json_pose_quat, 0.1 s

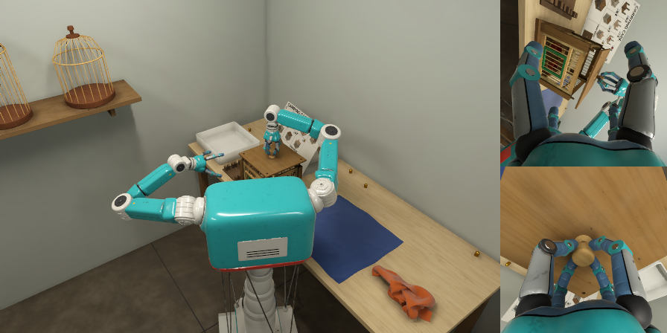R 485 -135 275, -2 0 -100, 89 45 -2, 23, tips 0 -20 123, 19 0 123, 0 17 123, -18 0 122. L 432 161 266, 46 -79 -41, 86 30 40, 126, tips 0 73 123, 73 0 123, 0 -73 123, -73 0 123. Base. Camera -1100 137 1353, 80 -8 -59, -12 -99 -2
{"right": {"position": [0.485, -0.135, 0.275], "rotation": [0.009, -0.526, -0.850, 0.005], "gripper": 0.023, "thumb": [0.000, -0.020, 0.123], "index": [0.019, 0.000, 0.123], "middle": [0.000, 0.017, 0.123], "ring": [-0.018, 0.000, 0.122]}, "left": {"position": [0.432, 0.161, 0.266], "rotation": [0.521, 0.572, 0.614, -0.156], "gripper": 0.126, "thumb": [0.000, 0.073, 0.123], "index": [0.073, 0.000, 0.123], "middle": [0.000, -0.073, 0.123], "ring": [-0.073, 0.000, 0.123]}, "base": [0.000, 0.000, 0.000]}

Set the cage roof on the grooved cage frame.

{"right": {"position": [0.487, -0.133, 0.270], "gripper": 0.009, "thumb": [0.001, 0.004, 0.108], "index": [-0.013, -0.006, 0.101], "middle": [0.004, -0.006, 0.109], "ring": [0.006, -0.007, 0.107]}}
